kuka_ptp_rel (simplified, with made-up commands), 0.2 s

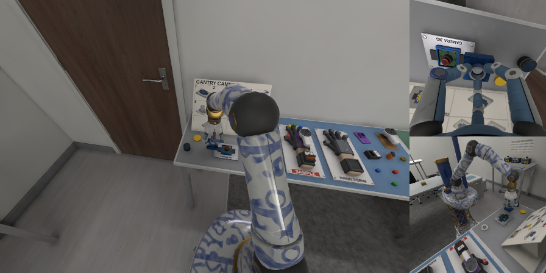R joints -27 38 -6 90 5 52 -50, 535 203 89, 0 1 -100, 36 93 1, 25, tips 0 -21 146, 17 10 146, -18 10 146. Torso joints 528. Base. Camera 17 163 727, 65 10 -76, 15 -99 0

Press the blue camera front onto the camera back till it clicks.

PTP_REL {A1 3.61, A2 -2.47, A3 -1.56, A4 2.64, A5 0.38, A6 -0.27, A7 -2.90}
GRIP(10.5)
